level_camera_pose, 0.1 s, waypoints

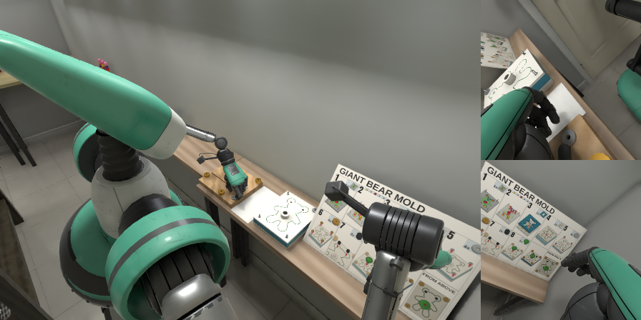R 249 441 258, 0 100 0, 83 0 55, 96, tips 15 -12 123, 21 106 124, 4 106 125, -13 107 122, -28 104 102. L -50 770 786, 0 100 0, -55 0 83, 17, tips 17 -24 106, 17 -69 108, 6 -43 74, -10 -40 66, -22 -39 59. Base. Camera 810, -2 60 80, 100 3 0
R562610315500600500583500555096t500500500i500500500m500500500r500500500l500500500 L487693447500600500445500583017t500500500i500500500m500500500r500500500l500500500 B500500500

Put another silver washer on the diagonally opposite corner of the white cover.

L487696447500600501444499583015t500497500i500503500
